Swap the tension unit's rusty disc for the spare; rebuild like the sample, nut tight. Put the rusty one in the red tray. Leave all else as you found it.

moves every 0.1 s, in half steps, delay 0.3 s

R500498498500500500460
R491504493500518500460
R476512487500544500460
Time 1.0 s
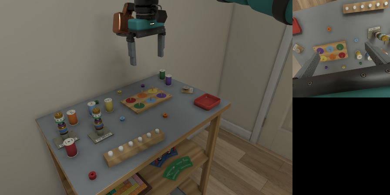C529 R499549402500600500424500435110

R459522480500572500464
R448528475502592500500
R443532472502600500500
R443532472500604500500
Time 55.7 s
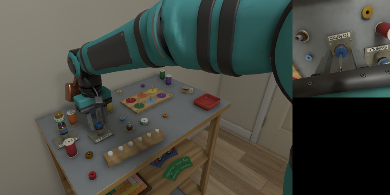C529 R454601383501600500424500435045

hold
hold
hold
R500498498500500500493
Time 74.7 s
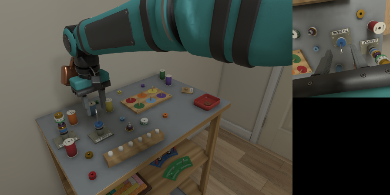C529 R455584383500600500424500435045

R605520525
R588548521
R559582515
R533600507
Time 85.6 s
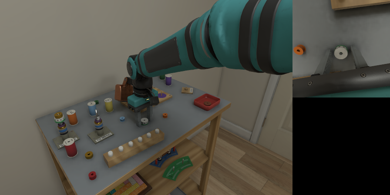C529 R494612399500600500424500435044

R500498498502500500494
hold
R500498498500500500494
hold
hold
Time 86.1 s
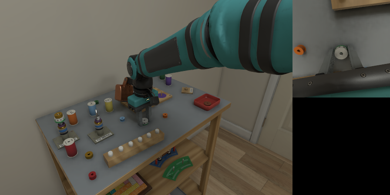C529 R494612399500600500424500435032

R500472498
R500442498
R502406498
R499386496
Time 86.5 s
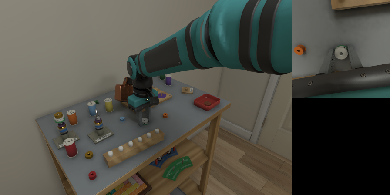C529 R494612399500600500424500435032

R489376494
R470380486
R440406475
R412436463
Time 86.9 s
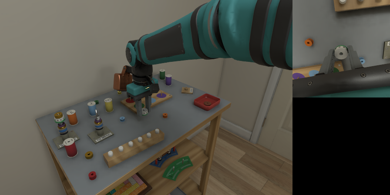C529 R494597399500600500424500435032

R392468455
R383488451
R381502449
R385510450
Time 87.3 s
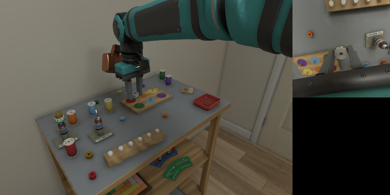C529 R484579395501600500424500435032

R409520461
R439530473
R470524486
hold
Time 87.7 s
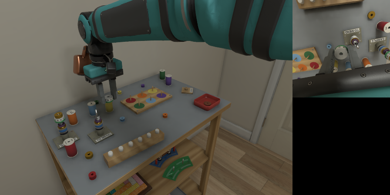C529 R462579386501600500424501435032

hold
hold
hold
hold
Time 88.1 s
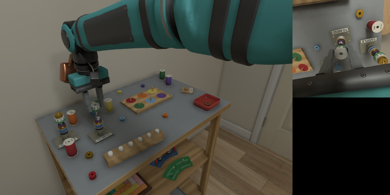C529 R454583383500600500424500435032

R502500498
R503502495
R503506495
R504506497
R502508500
R502510500
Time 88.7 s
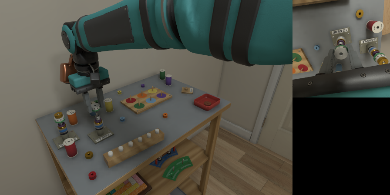C529 R454583383500600500424500435032

R502516498
R502518498
R500520498
R502520498
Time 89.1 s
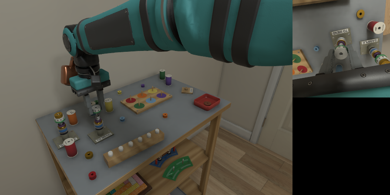C529 R455586383500600500424500435032

R502516498
R502508498
hold
R502500498500500500514
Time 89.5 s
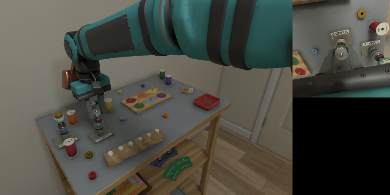C529 R454590383500600500424500435032

hold
hold
hold
hold
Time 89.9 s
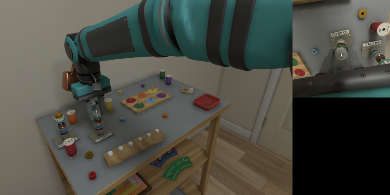C529 R454591383500600500424500435042

hold
R500484500
R500468500
R502450498
R501442494500496500492
R496446474500474500500
R492460449500448500500
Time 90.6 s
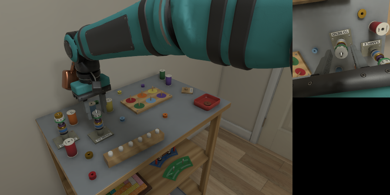C529 R454588383500600500424500435046

R488478417500420500500
R484498395500402500500
R483532399500392500500
R486564417500394500500
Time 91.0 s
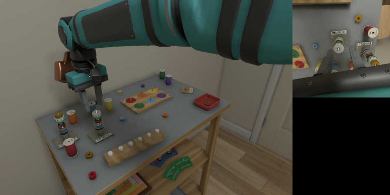C529 R454579379500600500435500424038

R493596451498402500500
R498608474498414500500
R501600492498444500500
R502576498
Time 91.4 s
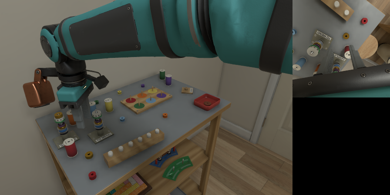C529 R451584361500600501496501400038

R502542500
hold
R502500498
hold
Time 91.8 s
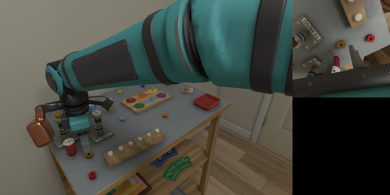C529 R450603358500600500536500407038

hold
R500510500
R500524500
R502532500
R502532500
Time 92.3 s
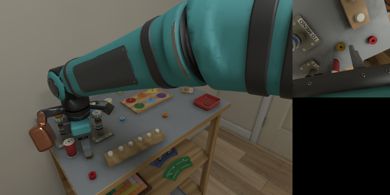C529 R450605358500600500535500406038

R502520500
R502512500
R502502498
hold
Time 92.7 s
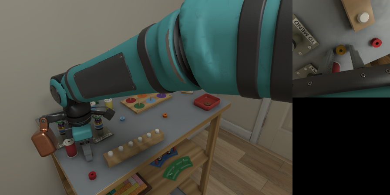C529 R450610358500600500535500406038

hold
R502498500500500500489
hold
hold
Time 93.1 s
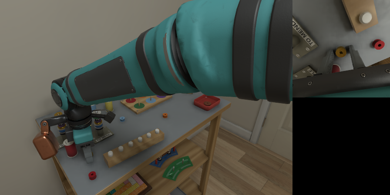C529 R450612358500600500535500406038

hold
R502498498500500500491
hold
hold
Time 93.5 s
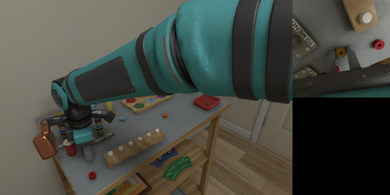C529 R450612358500600500535500406027

hold
hold
R500498500500500500490
hold
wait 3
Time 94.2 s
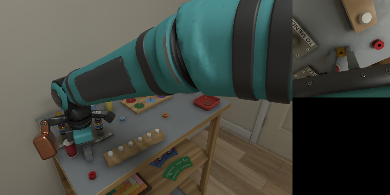C529 R450612358500600500535500406024

hold
R504498499
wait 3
R502474500
R502446500
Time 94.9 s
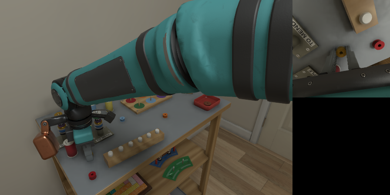C529 R450612358500600500535500406023

R502414498500496500500
R500398500500488500500
R500396502500456500500
R503402508500422500500
R505414521500398500500
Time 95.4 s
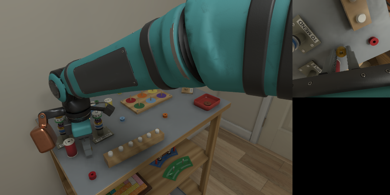C529 R450604358500600500536500407023

R508426539500392500500
R511446559500392500500
R513466575500392500500
R515488585502392498500
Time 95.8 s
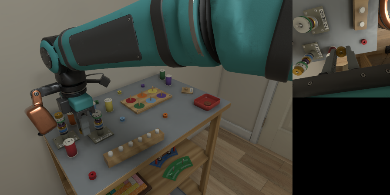C529 R451585360500600500571500430023

R515504585502394498500
R512520567502404498500
R511528547500422500500
R506522523502452500500
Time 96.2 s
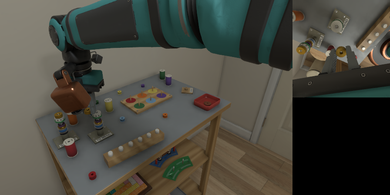C529 R453578373500600500600500493023

hold
hold
R502498498500500500500
hold
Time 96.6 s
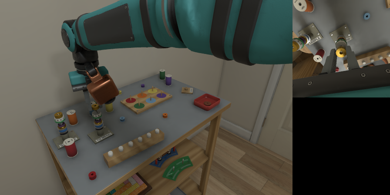C529 R454583383500600500590500544023

hold
R500500498
R500504500
R500506500
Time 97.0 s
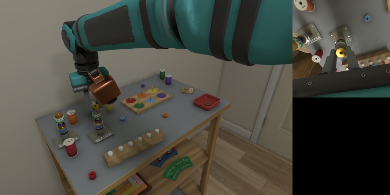C529 R454583383500600500589500546023

R502508500
R502506498
R502508498
hold
